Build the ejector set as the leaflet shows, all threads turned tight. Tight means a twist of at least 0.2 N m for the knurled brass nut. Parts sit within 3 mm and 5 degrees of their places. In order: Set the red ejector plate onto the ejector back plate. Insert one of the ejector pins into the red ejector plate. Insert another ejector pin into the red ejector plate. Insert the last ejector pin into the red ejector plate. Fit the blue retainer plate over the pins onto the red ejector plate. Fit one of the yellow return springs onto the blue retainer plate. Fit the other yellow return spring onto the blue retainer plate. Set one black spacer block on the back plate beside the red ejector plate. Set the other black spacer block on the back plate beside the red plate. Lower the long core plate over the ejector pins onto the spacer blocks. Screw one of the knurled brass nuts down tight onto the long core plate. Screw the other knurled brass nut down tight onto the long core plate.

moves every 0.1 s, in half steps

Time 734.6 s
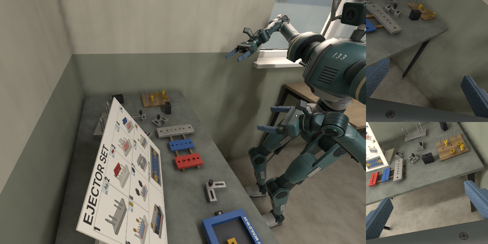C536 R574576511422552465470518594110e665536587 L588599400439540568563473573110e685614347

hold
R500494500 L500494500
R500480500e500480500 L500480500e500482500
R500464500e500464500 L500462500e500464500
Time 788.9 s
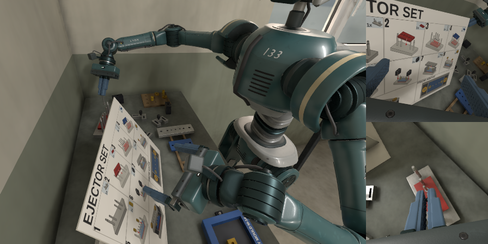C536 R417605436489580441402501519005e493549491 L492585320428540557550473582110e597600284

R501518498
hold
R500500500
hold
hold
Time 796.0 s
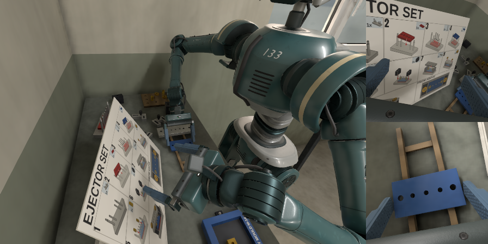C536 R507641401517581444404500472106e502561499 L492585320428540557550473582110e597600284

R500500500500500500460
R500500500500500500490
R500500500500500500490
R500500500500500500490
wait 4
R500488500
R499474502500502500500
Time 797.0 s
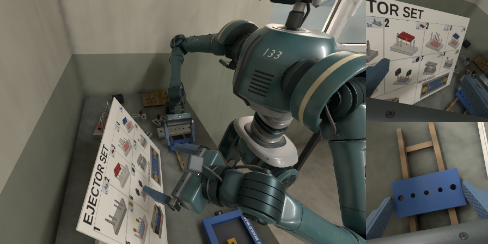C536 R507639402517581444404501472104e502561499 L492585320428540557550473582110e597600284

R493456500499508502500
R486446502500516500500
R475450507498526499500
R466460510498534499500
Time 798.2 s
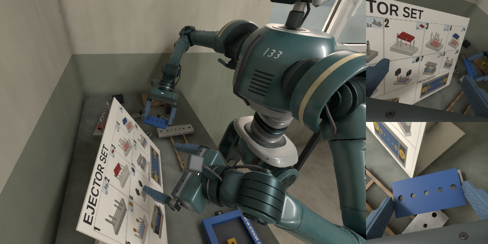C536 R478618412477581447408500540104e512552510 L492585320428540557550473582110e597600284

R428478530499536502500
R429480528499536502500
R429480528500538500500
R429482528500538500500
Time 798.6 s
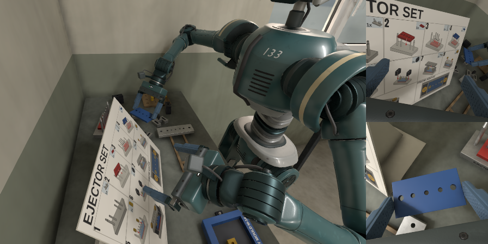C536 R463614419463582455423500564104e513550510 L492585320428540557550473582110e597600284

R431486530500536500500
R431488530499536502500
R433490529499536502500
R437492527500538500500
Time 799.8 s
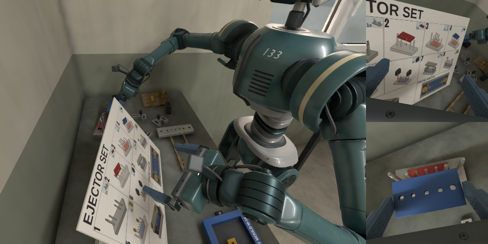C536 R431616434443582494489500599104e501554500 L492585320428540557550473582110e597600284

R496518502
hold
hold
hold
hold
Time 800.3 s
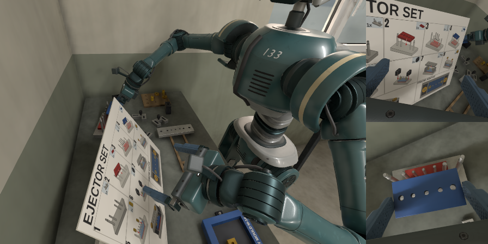C536 R431617434443582495491500600104e501555499 L492585320428540557550473582110e597600284

R477498498
R455500495
R441500493
R444502493
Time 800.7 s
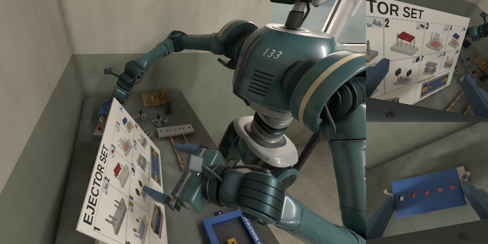C536 R421618433443582495491500600104e497556495 L492585320428540557550473582110e597600284

R463508496
R487518498e492500490
R500522500
R502516501
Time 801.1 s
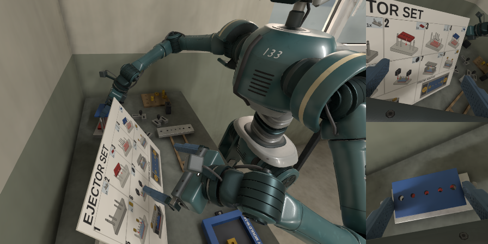C536 R418622433442582495491500600104e495556492 L492585320428540557550473582110e597600284

R503514500
R501510498
hold
R500504500
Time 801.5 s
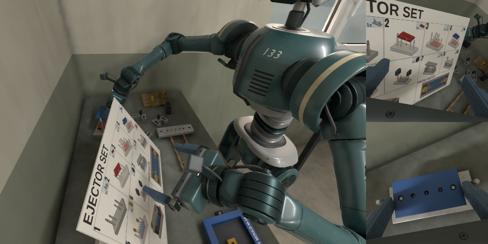C536 R418624433443582495491500600104e495557492 L492585320428540557550473582110e597600284

hold
hold
R500518500
R500538500
R500548500
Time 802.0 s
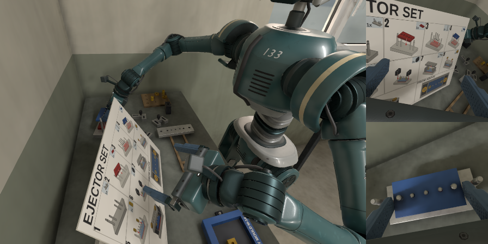C536 R418627433443582495491500600104e495559491 L493585320428540557550473582110e597600284

R500542500
R500530500
R500518500500500500510
R500506500
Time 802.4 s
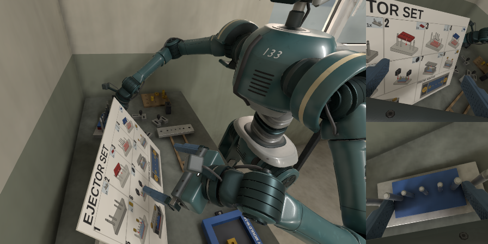C536 R418635433443582495491500600104e495563489 L492585320428540557550473582110e597600284

hold
hold
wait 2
R507492500
R512480501
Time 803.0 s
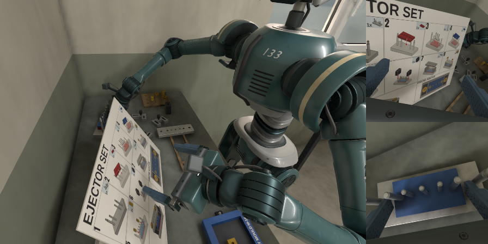C536 R418635433442582495491500600109e495563489 L492585320428540557550473582110e597600284

R514464500
R518450503499502502500
R530434506500506500500
R538428512500514500500e515466530
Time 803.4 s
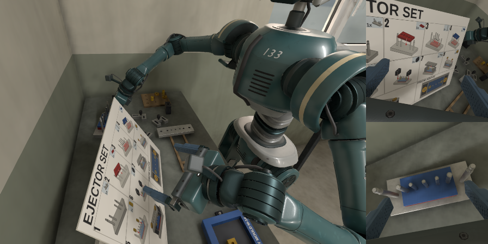C536 R423625434442582496493500600110e497559494 L492585320428540557550473582110e597600284

R530442521500526500500
R521466529500534500500
R518480537500538500500
R523484548500540500500
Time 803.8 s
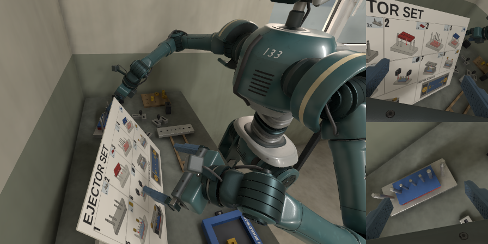C536 R428616439442581509515500599110e499555497 L492585320428540557550473582110e597600284

R531484561500540500500
R537486572500540500500
R544490584501540498500
R548494592500540497470
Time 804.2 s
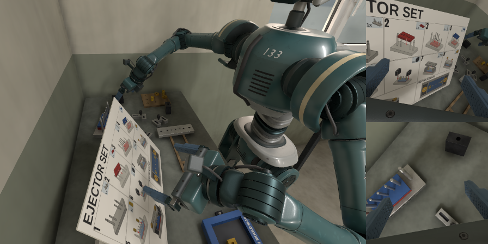C536 R436613454448581525543500590110e504554502 L492585320428540557550473582110e597600284

R552498597500540500500
R555502599500540500460
R553506595500540500460
R550510589501540498460
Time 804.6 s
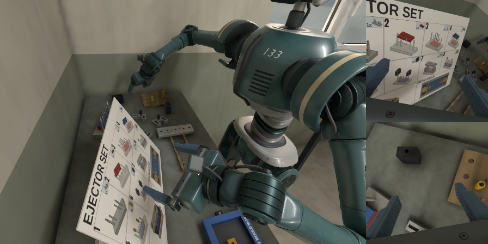C536 R449613477459581541570500571078e515551511 L493585320428540557550473582110e597600284

R546514578501540498468
R541516570500540500500
R535516561500540500500
R532518552501538498500
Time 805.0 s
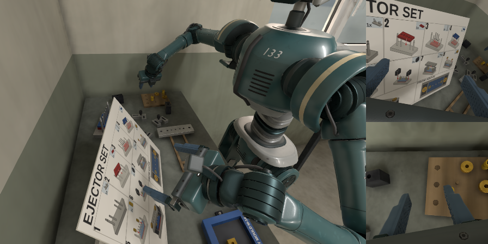C536 R457616489470581550586500551051e521549515 L492585320428540557550473582110e597600284

R527518541501538498500
R525520534500540500500
R521520527500540500500
R517522521500538500500
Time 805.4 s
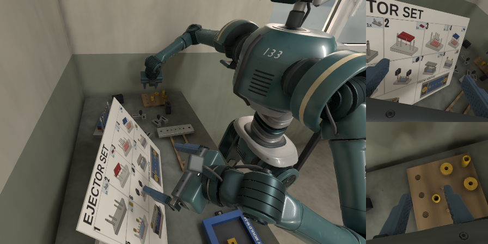C536 R463621497488581557598499521051e521550515 L492585320428540557550473582110e597600284

R512534514500528500500
R507542507500516500500e482506490
R503530502500508500500
R500510500
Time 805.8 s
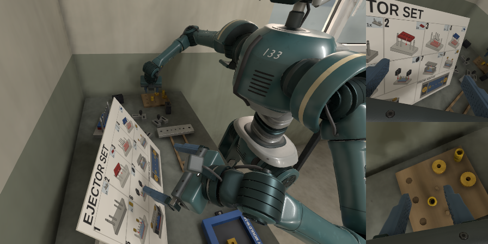C536 R464627499494581558599500510051e518551513 L492585320428540557550473582110e597600284

hold
hold
R502514501501498498485
R502530501501498498481
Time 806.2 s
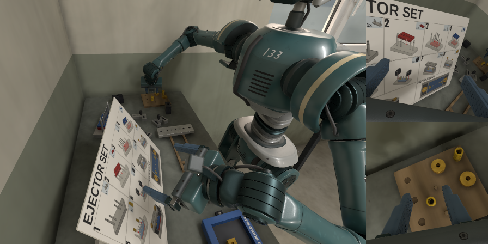C536 R465629499495581559599499510042e517552513 L492585320428540557550473582110e597600284

R502534501
R500528500500500500491
R500524500
R500522500
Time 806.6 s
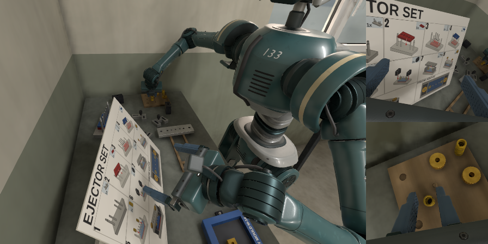C536 R465634499495581559599499510029e516554511 L492585320428540557550473582110e597600284

R500514500
R500506500
hold
R500500500498500499472
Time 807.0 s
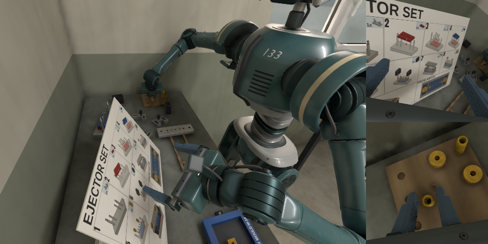C536 R465636499495581559599499510029e515555511 L492585320428540557550473582110e597600284

hold
hold
hold
hold
hold
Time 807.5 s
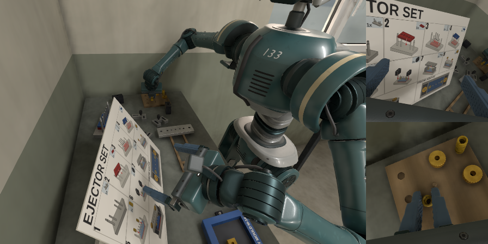C536 R465636499495581558599498510015e515554511 L492585320428540557550473582110e597600284

R500488500
R500472497
R496456495502492501500
R491450489502482501500
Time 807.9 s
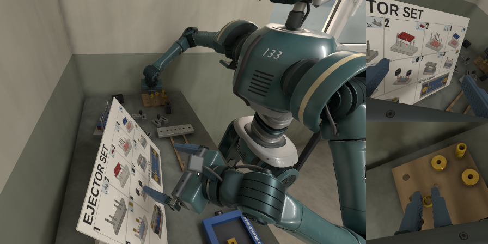C536 R464630498493581558599499514015e517553512 L492585320428540557550473582110e597600284

R483452479500470500500
R479460471500464500500
R473464462500462500500
R469466457500462500500
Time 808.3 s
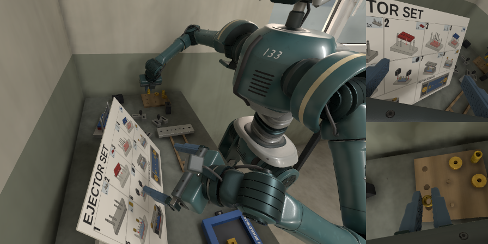C536 R459621492478581554592499539015e519550514 L492585320428540557550473582110e597600284

R466468452500460500500
R462470446500460500500
R460474443500460500500
R460476443499462502500
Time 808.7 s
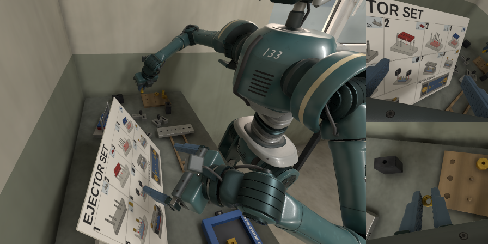C536 R451615480464581546577498564015e516550512 L492585320428540557550473582110e597600284

R458478441499462502500
R458480441500460500500
R460482443500460500500
R460484443500462500500
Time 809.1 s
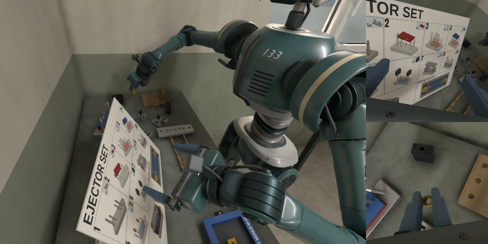C536 R443612470454581535558499581015e512551510 L492585320428540557550473582110e597600284

R461486444500462500500
R463490445500460500500e482492487
R466492447499460502500e487492491
R468492448499462502500
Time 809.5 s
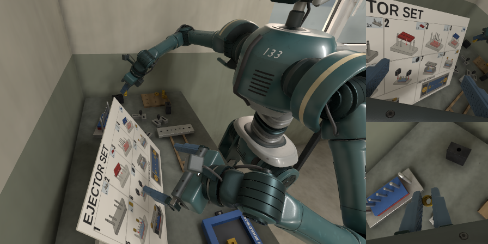C536 R434609457445581518530499595015e508550507 L492585320428540557550473582110e597600284

R470494452500462500500
R470494455500460500500
R474496457500460500500
R474496460500462500500
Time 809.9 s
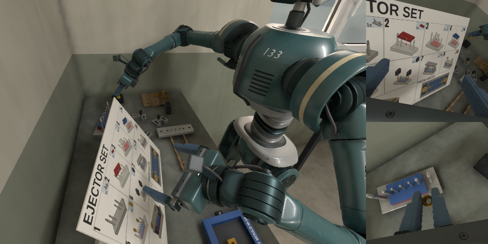C536 R428608447442582502502499600015e506551505 L492585320428540557550473582110e597600284

R477498462500462500500
R479500463498460499500
R481500465499460502500
R483500469499460502500
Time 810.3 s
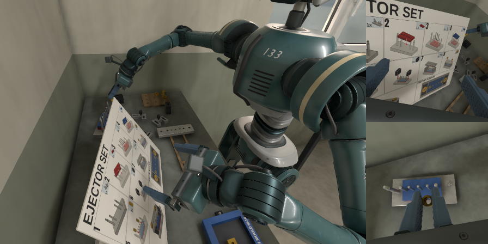C536 R423608440444581484473500596015e504551503 L492585320428540557550473582110e597600284

R486500471500462500500
R487500474500462500500
R487502474500460500500
R490502476500460500500
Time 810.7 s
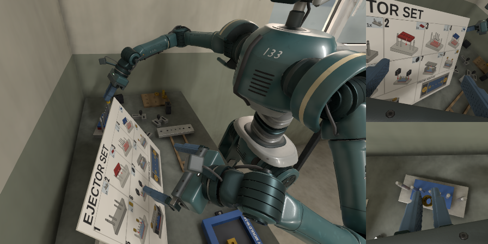C536 R421608434451581469447501585015e502551501 L492585320428540557550473582110e597600284

R492502477500460500500
R492504480500460500500
R494504481500460500500
R496504485500460500500
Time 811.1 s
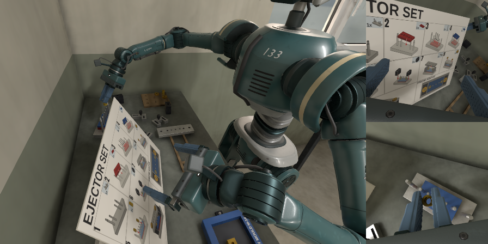C536 R419609430462581455425501566015e500552499 L492585320428540557550473582110e597600284

R498504486500460500500
R499506487502460501500
R499506487500460503500
R500506490500462500500
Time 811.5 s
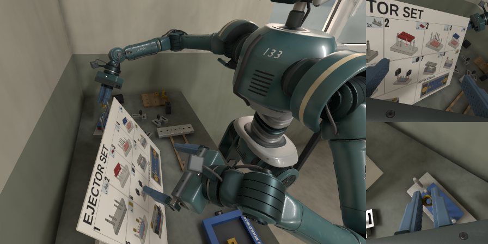C536 R419610427474581447411501545015e497555495 L492585320428540557550473582110e597600284

R499504492500462500500
R500506493500462500500
R502516494500470500500
R502524497502480501500
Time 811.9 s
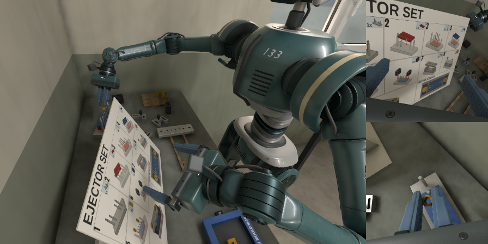C536 R419612425490580441402501519015e493558488 L492585320428540557550473582110e597600284

R501518498502490501500
hold
hold
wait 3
R499500502
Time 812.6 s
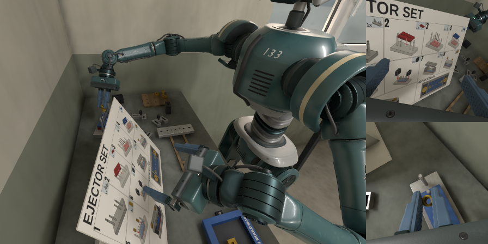C536 R419614425491581442401501516015e492559487 L492585320428540557550473582110e597600284

hold
R499500502
hold
hold
R499502480
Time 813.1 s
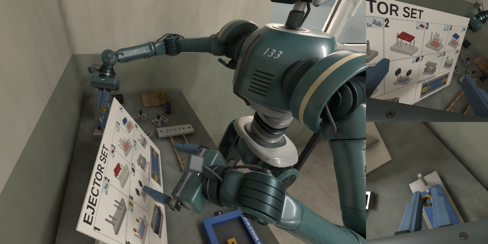C536 R419614426491581442401501517015e492559487 L492585320428540557550473582110e597600284

R497506462
R498516467
R499524487
R500526500498500499500
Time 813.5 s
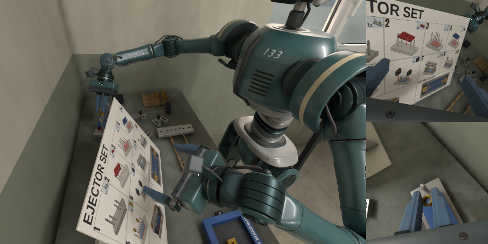C536 R418616420491581442401501517015e490560484 L492585320428540557550473582110e597600284

R502518501
R500510500
hold
hold
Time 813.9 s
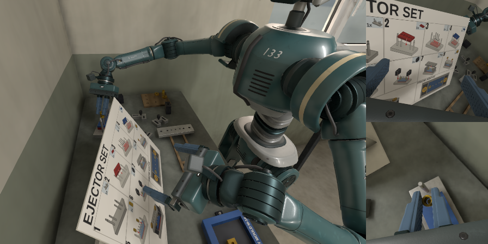C536 R418620420491580441401501516015e490562483 L492585320428540557550473582110e597600284

hold
R500516500
R500534500
R500544500
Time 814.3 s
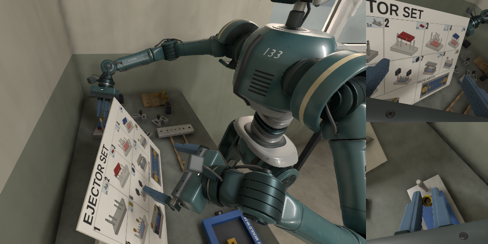C536 R418624420491580441401501517015e490563482 L492585320428540557550473582110e597600284

R500542500
R500530500e499506492
R500516500500500500513
R500504500
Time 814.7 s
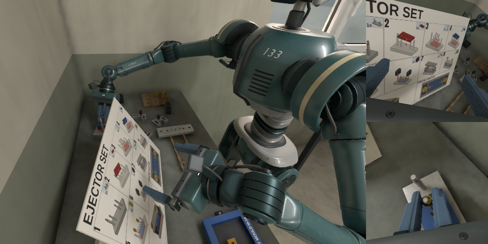C536 R418629420491580441401501517021e490565480 L492585320428540557550473582110e597600284

hold
hold
hold
hold
R500486500
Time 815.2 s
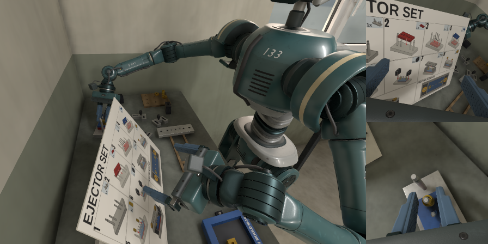C536 R419630420491580441401501517028e490565480 L492585320428540557550473582110e597600284

R500470500
R500452500
R499442502502502501500
R498442503500512500500
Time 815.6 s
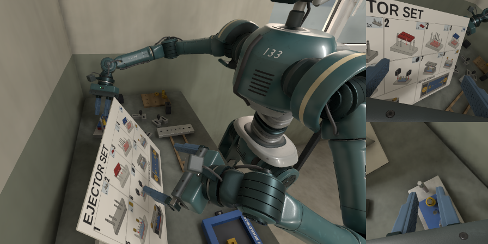C536 R418621420491581441401501517028e490561483 L492585320428540557550473582110e597600284

R498452506498524499500
R499468509497532500500
R498480513499536502500
R499488519500538500500
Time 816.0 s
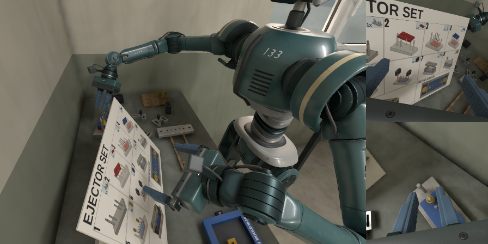C536 R418613423476580445409501541028e494557490 L492585320428540557550473582110e597600284

R500488522500540500500
R501488530497540500500
R503490538497540500503
R506490548500540500500
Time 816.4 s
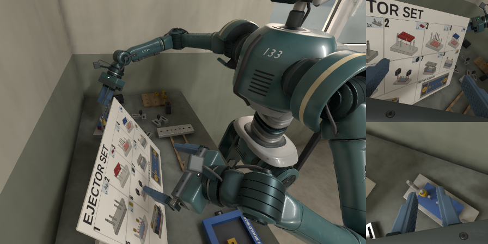C536 R418611430461580454424501565031e499553497 L492585320428540557550473582110e597600284

R507492553500538500511
R507494563500538500500
R507496571497540500509
R507498573499540502500
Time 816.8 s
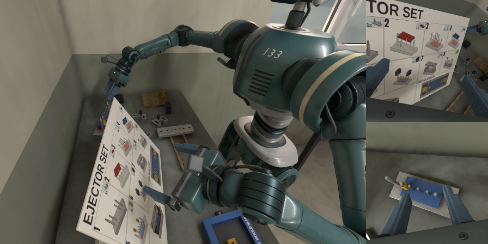C536 R420609444449579467446501584049e506551505 L492585320428540557550473582110e597600284

R508500576500540500500
R507500578500540500500
R507500581500540500500
R508502583500540500500
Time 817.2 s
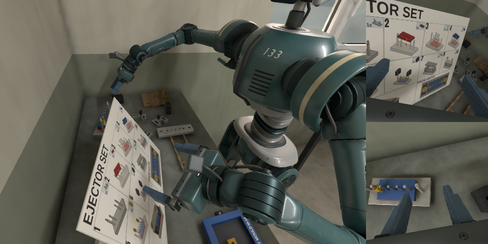C536 R422609461442580483472500596049e513549510 L492585320428540557550473582110e597600284

R508502583499540502500
R506504582499538502500
R506504582500538500500
R508504583500540500500
